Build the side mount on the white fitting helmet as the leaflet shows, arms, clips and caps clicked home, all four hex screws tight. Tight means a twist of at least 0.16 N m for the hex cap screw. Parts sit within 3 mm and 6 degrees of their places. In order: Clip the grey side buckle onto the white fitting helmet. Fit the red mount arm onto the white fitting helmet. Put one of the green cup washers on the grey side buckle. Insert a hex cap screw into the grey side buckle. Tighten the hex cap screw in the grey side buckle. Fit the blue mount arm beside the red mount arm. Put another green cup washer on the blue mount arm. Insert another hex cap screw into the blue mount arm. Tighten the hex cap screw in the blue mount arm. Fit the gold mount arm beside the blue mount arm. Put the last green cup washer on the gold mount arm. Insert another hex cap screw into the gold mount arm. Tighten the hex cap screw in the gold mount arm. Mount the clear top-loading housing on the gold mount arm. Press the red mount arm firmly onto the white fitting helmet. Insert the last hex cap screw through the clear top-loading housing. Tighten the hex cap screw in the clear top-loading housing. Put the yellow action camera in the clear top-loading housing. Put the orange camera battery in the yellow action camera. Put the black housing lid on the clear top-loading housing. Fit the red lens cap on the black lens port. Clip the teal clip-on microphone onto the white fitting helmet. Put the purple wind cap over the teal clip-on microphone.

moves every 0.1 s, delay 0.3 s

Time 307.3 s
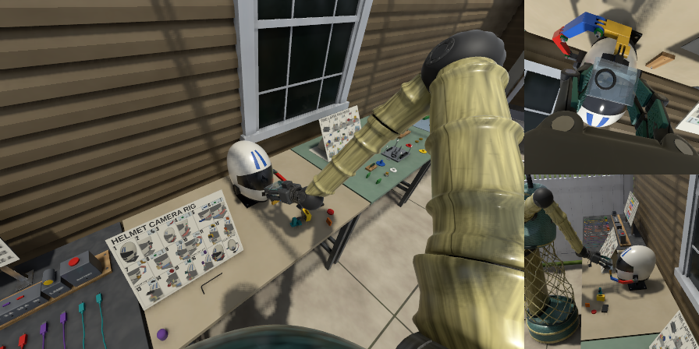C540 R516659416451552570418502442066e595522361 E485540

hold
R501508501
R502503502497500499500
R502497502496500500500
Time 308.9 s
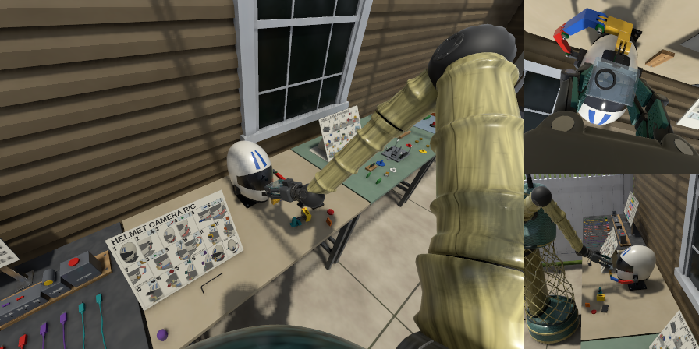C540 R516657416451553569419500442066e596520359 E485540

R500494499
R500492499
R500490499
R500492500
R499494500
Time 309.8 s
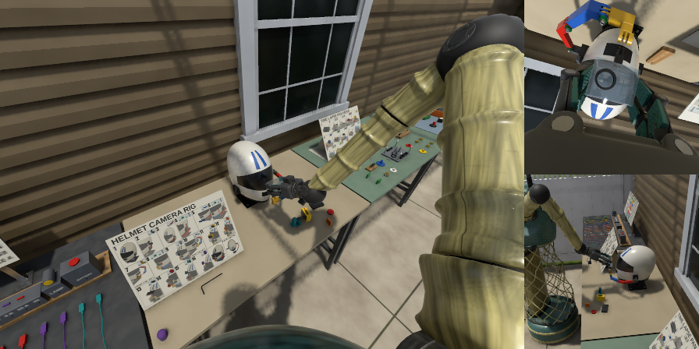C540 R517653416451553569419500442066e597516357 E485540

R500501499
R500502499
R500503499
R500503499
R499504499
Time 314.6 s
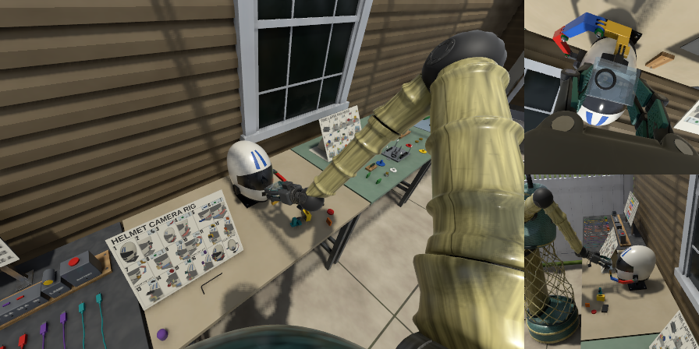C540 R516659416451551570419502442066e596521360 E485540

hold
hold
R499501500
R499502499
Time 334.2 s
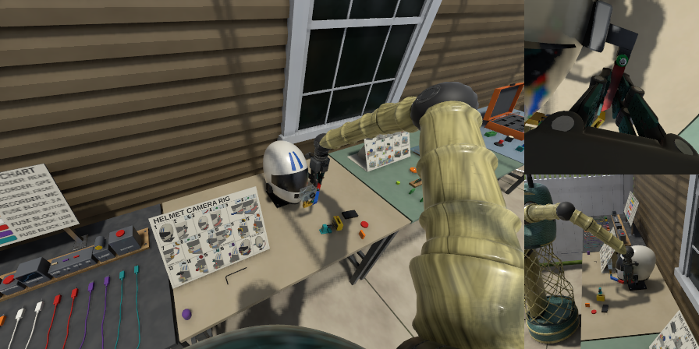C540 R572679453501600499591500542014e603545366 E485540

R500507499497500497500
R500508499
hold
hold
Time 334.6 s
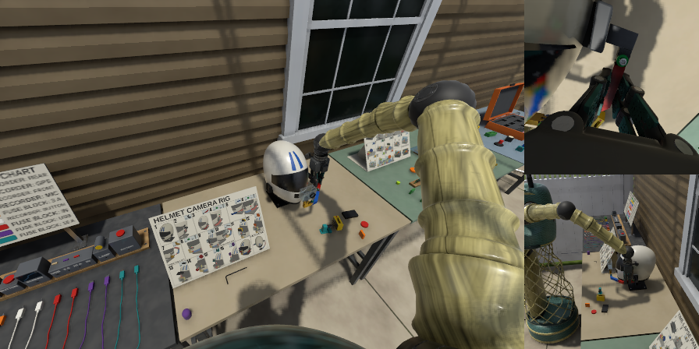C540 R573679453501600499591499542014e602544367 E485540

R500509499497500496500
R499510500
R499512500498500497500
R499513499498500497500
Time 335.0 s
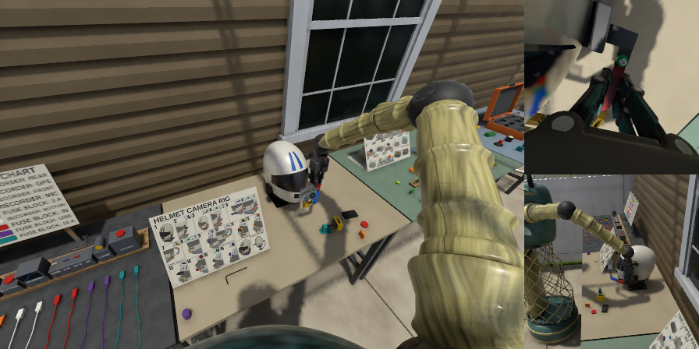C540 R572679453502600499591499542014e601544367 E485540

R500514499
hold
hold
R500509499499500499500
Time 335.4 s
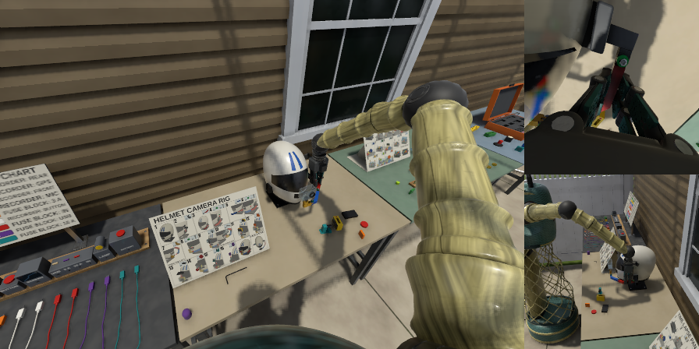C540 R572679453504600497591497542014e599545369 E485540

R500505499500499501500
R500500499501500502500
R500496499502500503500
hold
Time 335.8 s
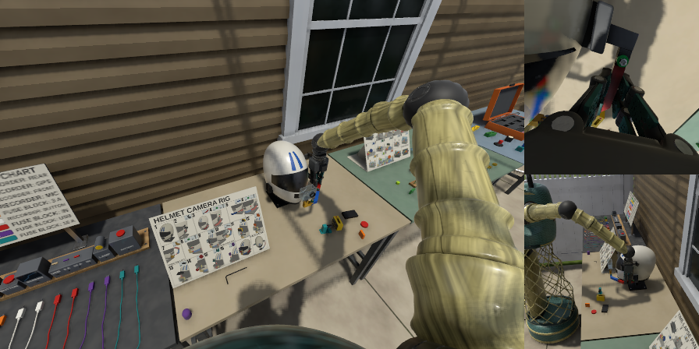C540 R572679453504600497591497542014e599545368 E485540

R499495499
hold
hold
R499497500502498502500
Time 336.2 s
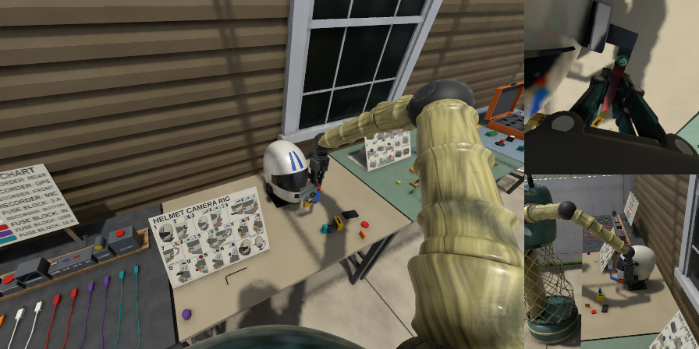C540 R572679452503600497591499542014e601544366 E485540

R500498500502497502500
hold
hold
hold
R500498500501499501500
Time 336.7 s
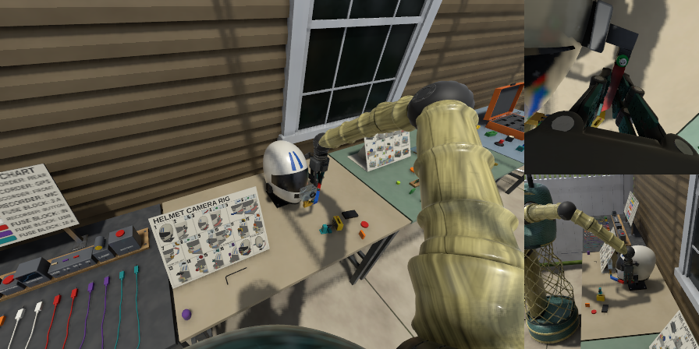C540 R572679452502600497591500542014e602545366 E485540

R500499500501500500517
hold
R499500499500500501500
hold
hold
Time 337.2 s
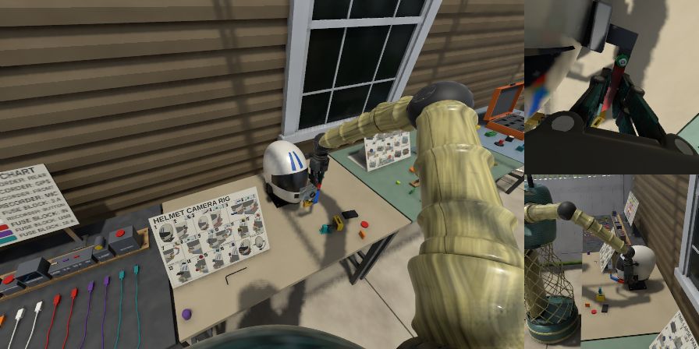C540 R573679453502600497591499542019e601545367 E485540

R499496500
R499490500
R499480500500499499500
R500470501500497498500
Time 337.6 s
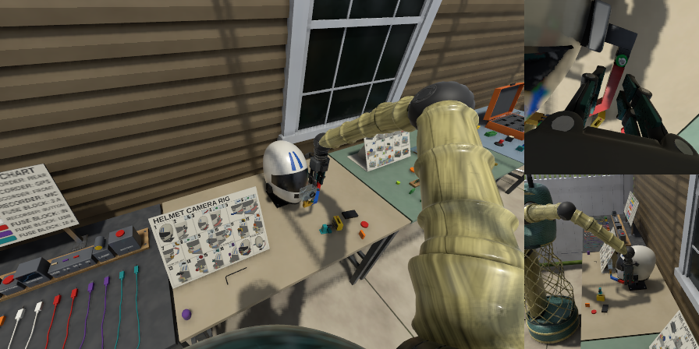C540 R572679452501600497591500542031e602545366 E485540

R499457504501495497500
R498448505501494496500
R495442505501492495500e493467491
R492440506500490494500e489466490
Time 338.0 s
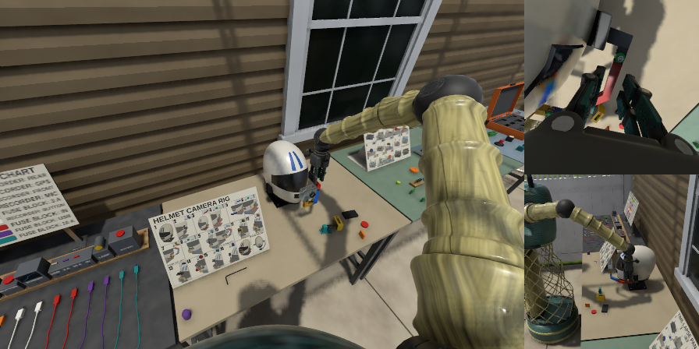C540 R572673453502600497590499543031e603540364 E485540

R487440507500489493500e485469492
R482441507500488493488e481470493
R475445505499487492500
R467449504499486491500
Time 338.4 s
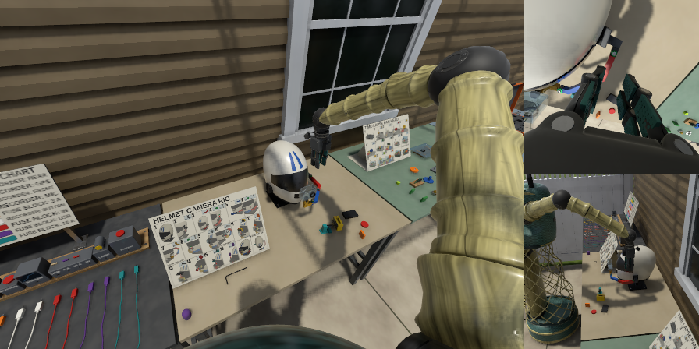C540 R571647456509600500584492554031e601526360 E485540

R459458503499484491500
R452466502498483490500
R446479500498483490500e453487505
R442490499498483490500e450492506
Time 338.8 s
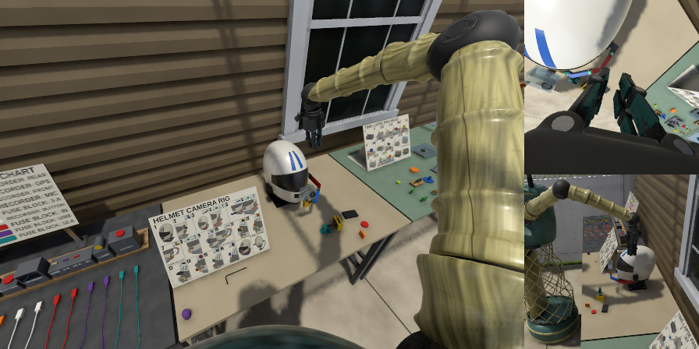C540 R560623458520598503570484570019e591514358 E485540

R440501497498482490500e449499508
R441510497497482491500e450505509
R443518498497483492500
R445525498497484492500
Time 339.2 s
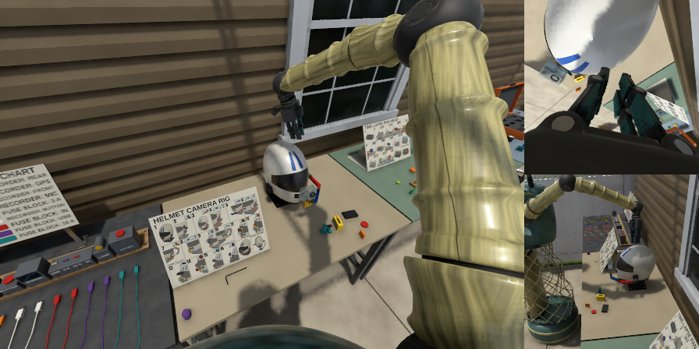C540 R538612459533594507546477586019e572508359 E485540

R449532497497484492500
R451536497498485492500
R454539498498485492500
R457543498497485492500e454532507
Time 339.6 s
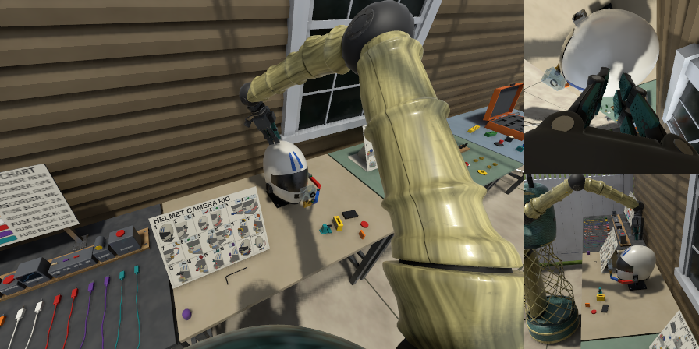C540 R513620458543589513519477596019e550513364 E485540

R461547498497486493500e456535506
R464550499497487493500
R467552500496487492500
R471554501496487492500
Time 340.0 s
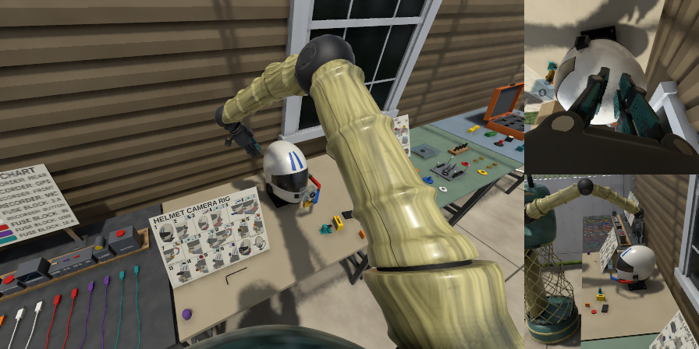C540 R492637457550584520494481598019e530526368 E485540

R475556501497487492500
R479556502497487493500
R483551502497489493500e473548495
R488543503498491494500
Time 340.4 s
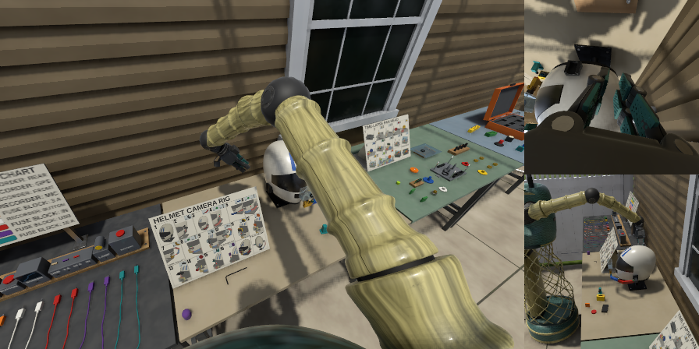C540 R478660457556579524473490596019e513546370 E485540

R491531502499493496500
R495520501499495498500
R499508501
R501502501
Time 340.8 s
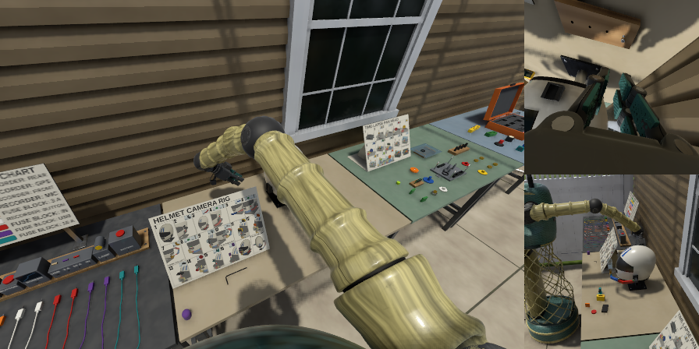C540 R470680458559575529458498591019e501568369 E485540

hold
hold
hold
hold
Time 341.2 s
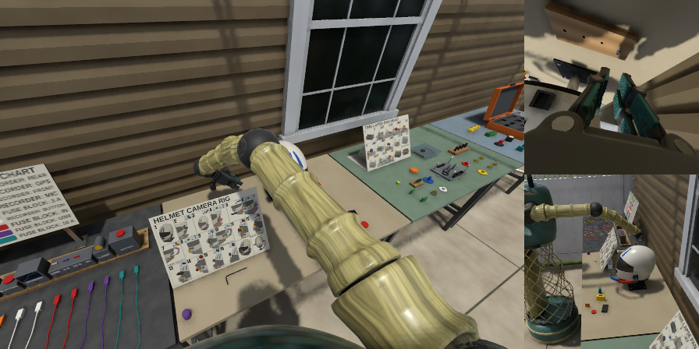C540 R468688458560574532453500588019e499574368 E485540

hold
R501500500
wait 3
R501503499
R502507500500500499500
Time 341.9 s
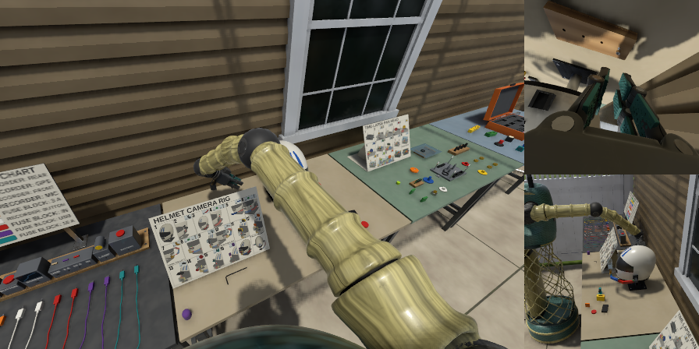C540 R469688459560574532453500588019e499574368 E485540

R504511501
R505514502
R506516503501499500500
R506517503
R505516502
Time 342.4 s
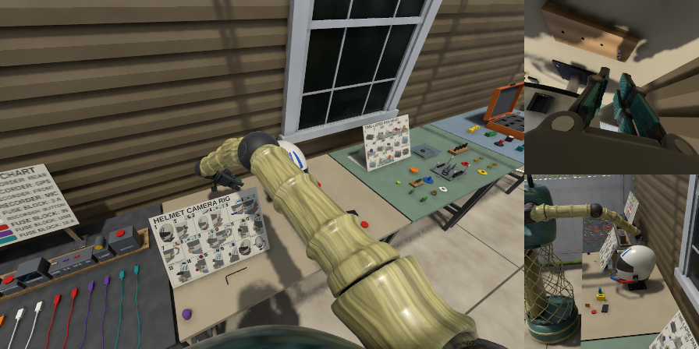C540 R470691459560573532453501588019e499577368 E485540

R504512502
R503508501
R502506501
hold
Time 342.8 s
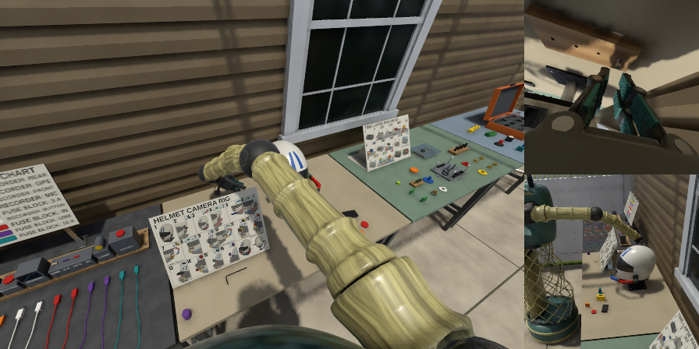C540 R472698460560573533452500588019e500583368 E485540

R500500500
R500499500500500500481
hold
hold
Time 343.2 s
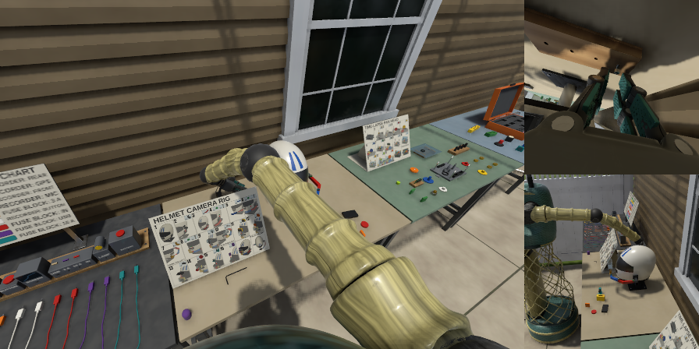C540 R473701461560573533452500588019e500586368 E485540

hold
hold
hold
R500497499
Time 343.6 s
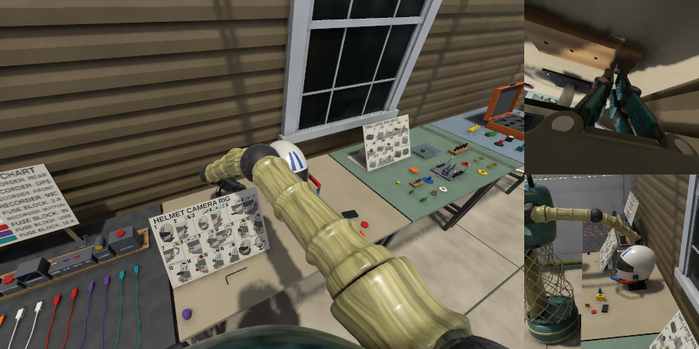C540 R473701461560573533452500588006e500586368 E485540

R500493499
R500488500
R500483500
R503476499497497498500
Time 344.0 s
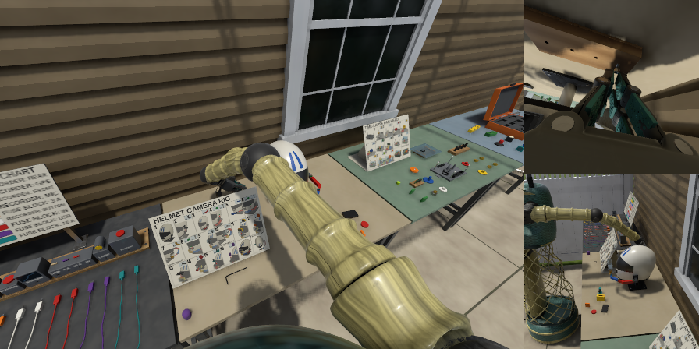C540 R473700460560573533452500588006e500585368 E485540

R508468498494493495500
R513461495489488492500e510457502
R517454492485483489500e511451502
R518448487481479486500e515445499
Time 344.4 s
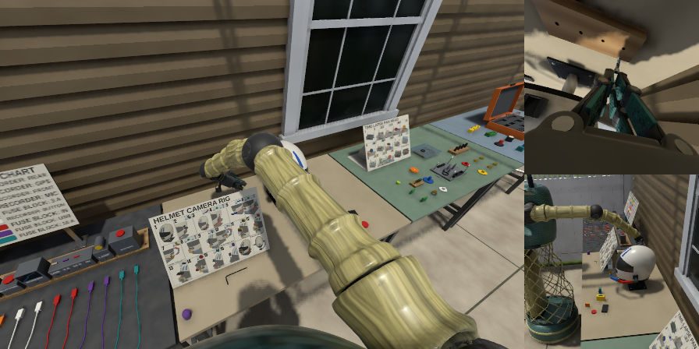C540 R474691460560573533449503586006e502578369 E485540

R518445481479477484500e516442496
R516444475479476484500e516439492
R514444470479476484500
R511447464480476484500
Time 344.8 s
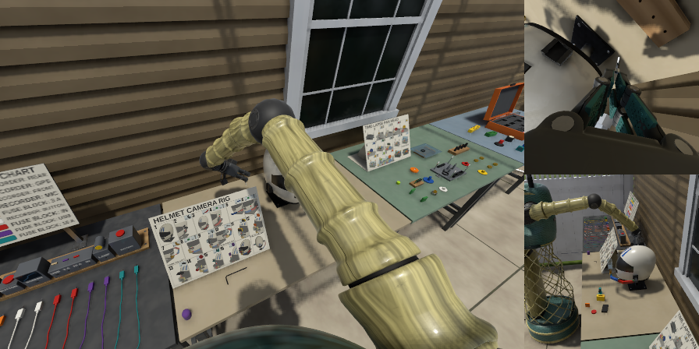C540 R481670456563570534430532564006e507556370 E485540

R510450461481477484500
R510455458481476484500
R512460455481475483500
R516469453482473481500e510454475
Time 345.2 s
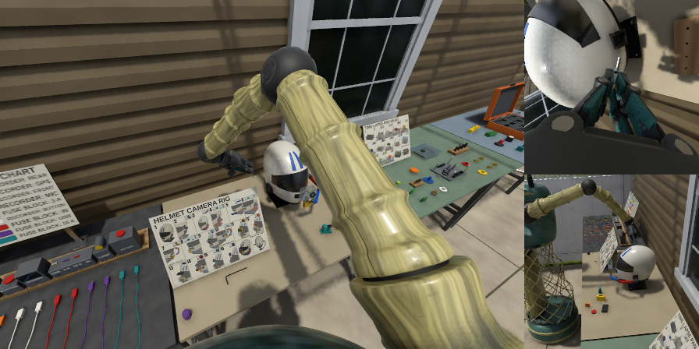C540 R486650444564566538424559527006e515528365 E485540

R520479453483472481500e508460475
R526494455484472480500
R533509461485472480500
R537525471488475481500
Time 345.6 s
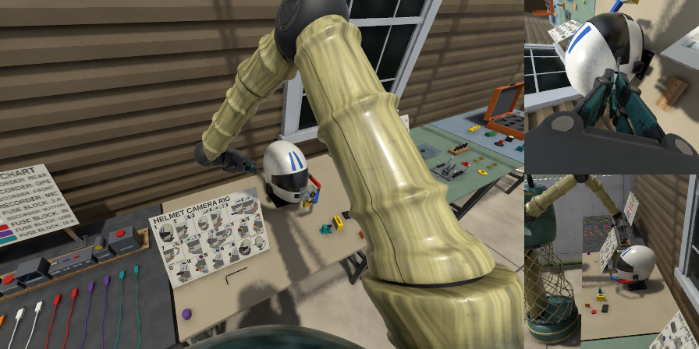C540 R492632424563561547440577480006e521506355 E485540

R539535479491478483500
R538543488493481486500
R538547494495483488500e494531520
R538550499497486489500e494539524
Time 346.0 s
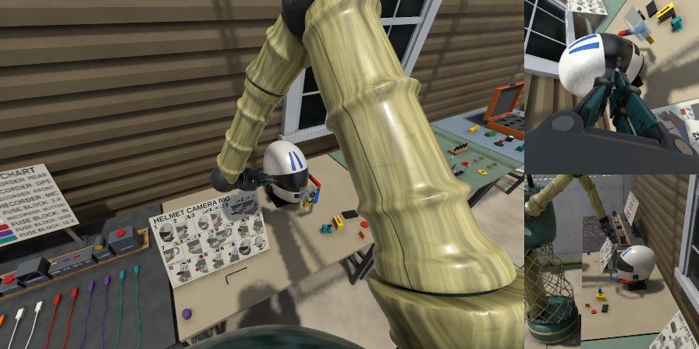C540 R507637407557554562485581443006e522497349 E485540

R536550503498488491500e494543524
R532545505498490492500e496542522
R526537504499492494500e499538519
R518527503500494496500
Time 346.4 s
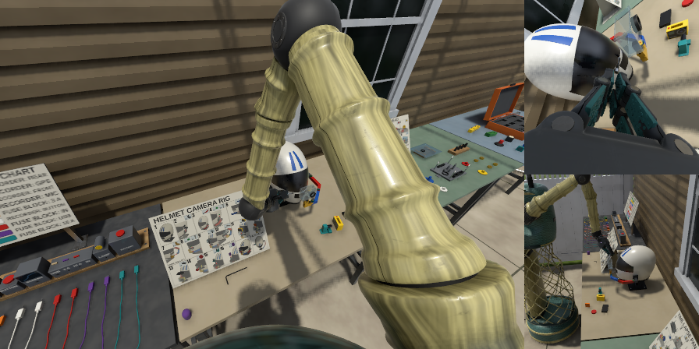C540 R524658404550549572514577438006e519509357 E485540

R512518502500496498500
R506508501
hold
hold
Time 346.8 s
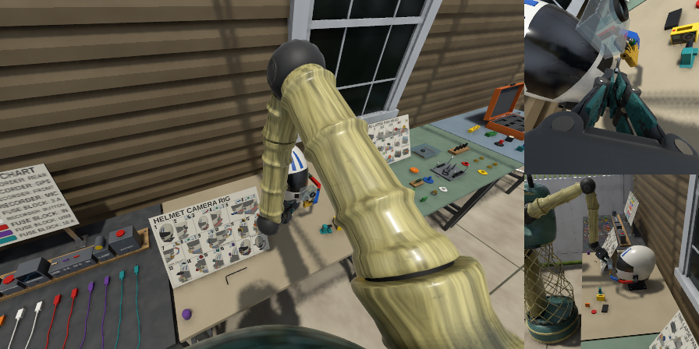C540 R535673406545546576528574439006e518526365 E485540

hold
hold
hold
R499500500
hold
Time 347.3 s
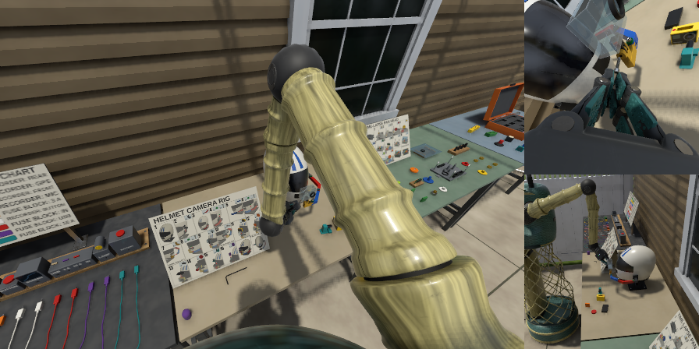C540 R536674406545546577528574439006e518528366 E485540

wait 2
R500500500
R501501500500499500500
R502502500500497500500
R503502501500496500500
R504502501500497500500
